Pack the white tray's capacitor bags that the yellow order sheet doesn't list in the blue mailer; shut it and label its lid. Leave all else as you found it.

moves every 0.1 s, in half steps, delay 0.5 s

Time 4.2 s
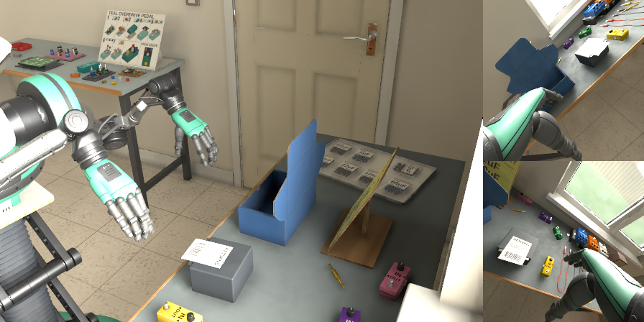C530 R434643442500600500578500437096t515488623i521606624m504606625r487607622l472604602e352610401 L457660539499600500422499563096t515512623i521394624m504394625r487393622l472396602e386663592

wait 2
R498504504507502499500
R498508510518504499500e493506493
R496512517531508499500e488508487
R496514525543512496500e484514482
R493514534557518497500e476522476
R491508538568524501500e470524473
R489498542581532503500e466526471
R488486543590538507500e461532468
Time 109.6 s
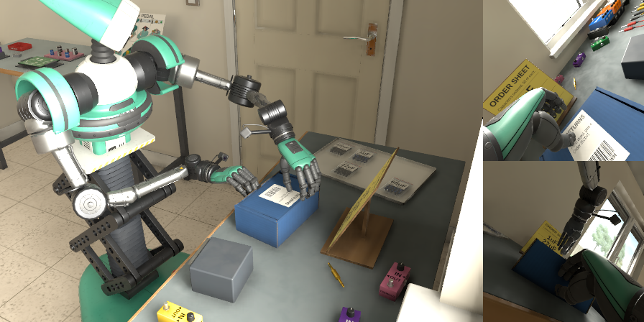C530 R500688529564559450546419464016t515532625i521562625m504562625r488563622l473565609e381684524 L532672505507599488448514584047t515485624i521423625m504423625r488422621l473420609e496640613

L462514529e502504538
L462514532t501507502
L460514533t501510502
L462514532t501511501
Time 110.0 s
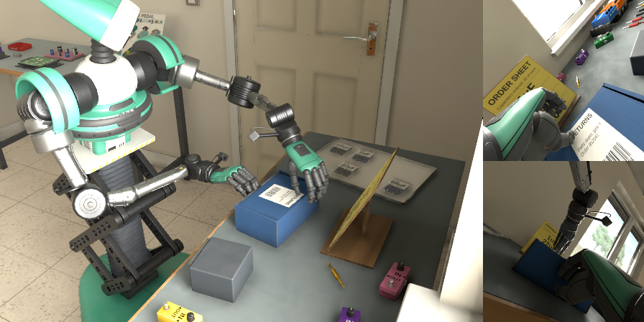C530 R500688529564559450546419464016t515532625i521562625m504563625r488563622l473565609e381684524 L532673506508599487448515584042t514480623i521423625m504423625r488422621l473420609e496641615

L463516528t501513501
L470516524t502514501
L479514516t502515501
L487514509t502515501
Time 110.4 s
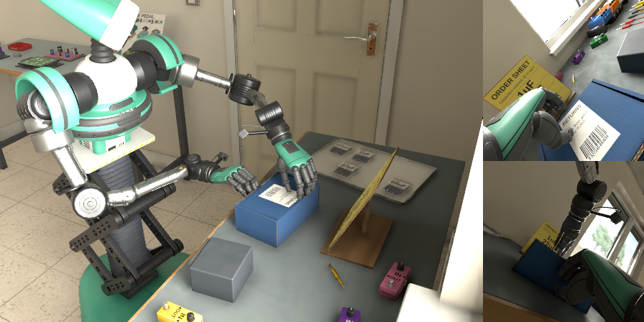C530 R500688529564559450546419464016t515532625i521562625m504563625r488563622l473565609e381684524 L525674512508599487448515584039t514476624i521423625m504423625r488422621l473420609e496642623

Lt501515501
Lt501514501
hold
L498516504
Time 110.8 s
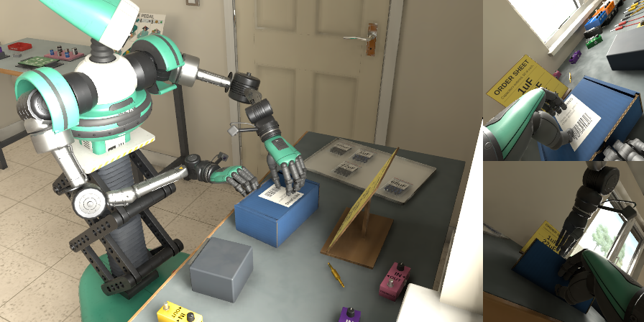C530 R500688529564559450546419464016t515532625i521562625m504563625r488563622l473565609e381684524 L519674517508599487448515584042t515480624i521423625m504423625r488422621l473420609e496642627

hold
R500500500 L498512504t501510500i500498500m500498500r500498500l500498500
R496496498 L497502503
R486492496 L501486507t501507500
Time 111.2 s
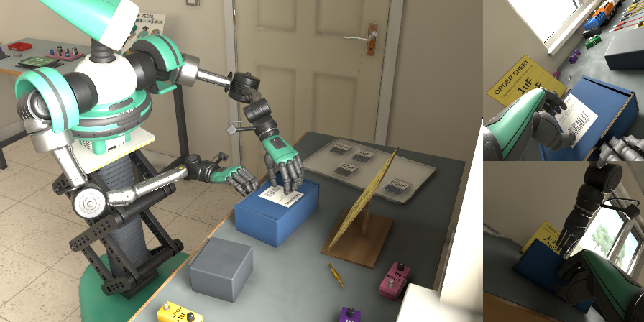C530 R500688529564559450546419464016t515532625i521562625m504562625r488563622l473565609e381684524 L519674517507599488448515584048t515486625i521423625m504423625r488422621l473420609e496642628

R475484496 L505464517499496499500
R466474493t500495500i500505500m500504500r500505500l500505500 L510448534499494499500t499494500
R461460484t500489500i500510500m500510500r500510500l500510500 L514444555500490500500t499491500
R462444473t500488500i500511500m500511500r500510500l500510500 L521448570500488500500
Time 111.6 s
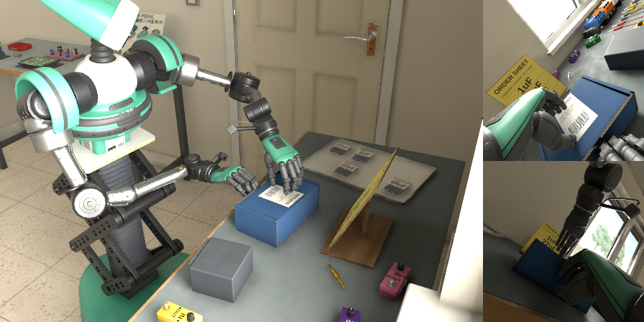C530 R500688529564559450546419464016t515532625i521562625m504563625r488563622l473565609e381684524 L518674517507599488448514584055t516492625i521421625m504421625r488420621l473419609e496642628

R465432461r500508500l500508500e476496465 L524454580500486500500t499495499e500468565
R471424450503500503500e486492461 L524460580501486501500
R480420442505500509500e499488463 L522462572501488501500t500499500
R490422439508500512500e513484469 L518470556500490500500
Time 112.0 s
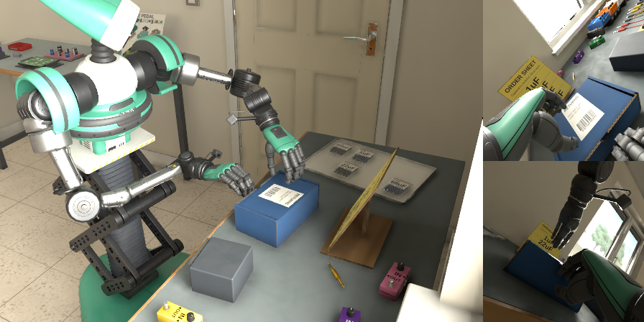C530 R493682527564559450546419463024t515527625i521567625m504567625r488567622l473569610e375685521 L521665524508599488444514582055t516491625i521421625m504421625r488420621l473418609e497639633

R499432442509500513500e523482474 L514480539
R502446452509500510500e527484479 L507490523501496501500
R503462468508500509500e522488486 L504496510
R501478480
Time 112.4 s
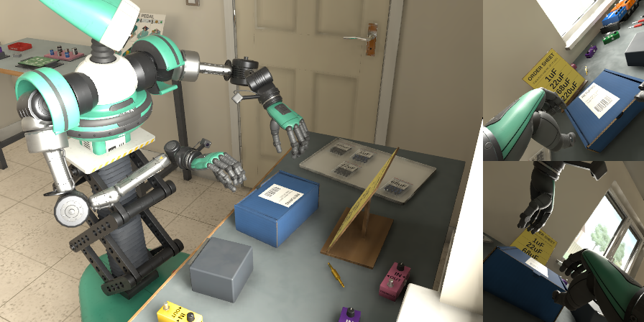C530 R487667517562562452549421462040t515519625i522574625m504574625r488575622l473577610e372684514 L526656541509599489437514576050t515486624i521421625m504421625r488420621l473418609e496633647

L500498500
hold
hold
hold
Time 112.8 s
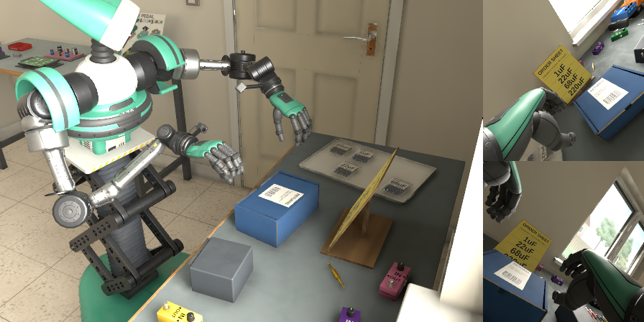C530 R487656508557570456555428457040t515519625i522574625m504574625r488575622l473577610e377680509 L528653546509599489434514574050t515486625i521421625m504421625r488420621l473418609e495631651

hold
R500500500501500501500
R499500501
hold
hold
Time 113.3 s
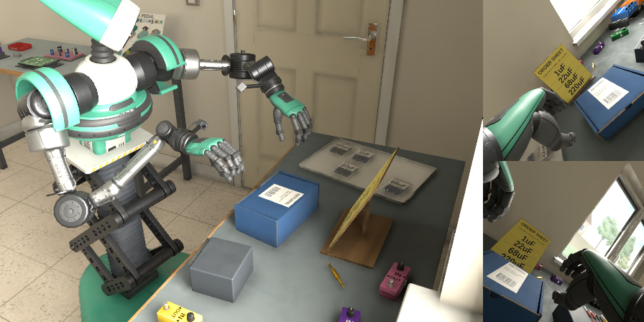C530 R487655507556570456555429457040t515519625i522574625m504574625r488575622l473577610e377680509 L528653546509599490434514574050t515486625i521421625m504421625r488420621l473418609e495631651

hold
hold
hold
hold
hold
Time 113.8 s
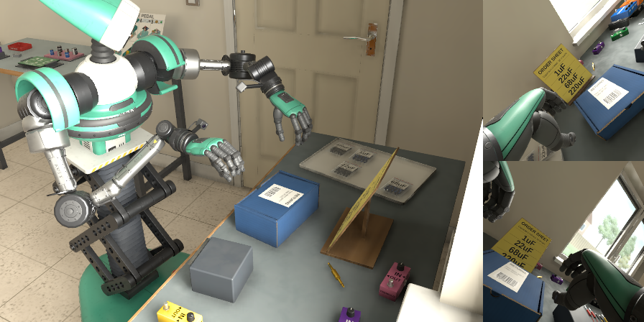C530 R487655507556571457556430456040t515519625i522574625m504574625r488575622l473577610e378680509 L528653546509599490434514574050t515486625i521421625m504421625r488420621l473418609e495631651

hold
hold
hold
hold
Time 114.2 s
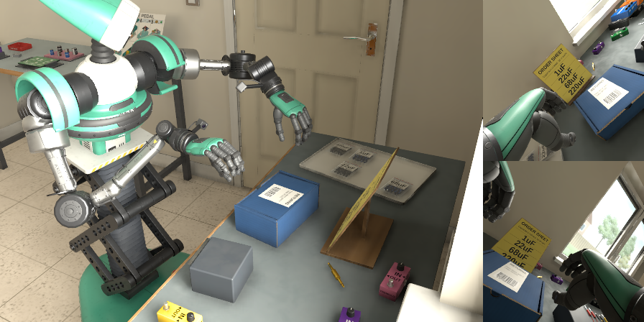C530 R487655507556571457556429456040t515519625i522574625m504574625r488575622l473577610e378680509 L528653546509599490434514574050t515486625i521421625m504421625r488420621l473418609e495631651

hold
hold
hold
hold
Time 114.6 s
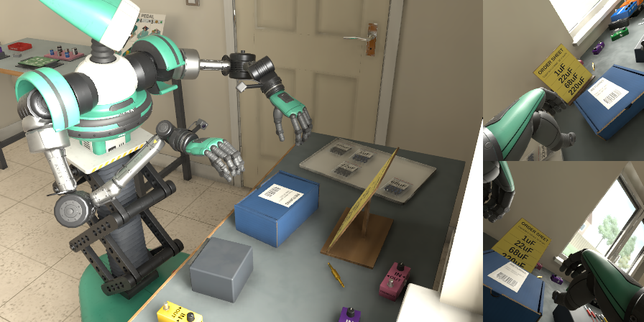C530 R487655507556571457556429456040t515519625i522574625m504574625r488575622l473577610e378680509 L528653546509599490434514574050t515486625i521421625m504421625r488420621l473418609e495631651

done
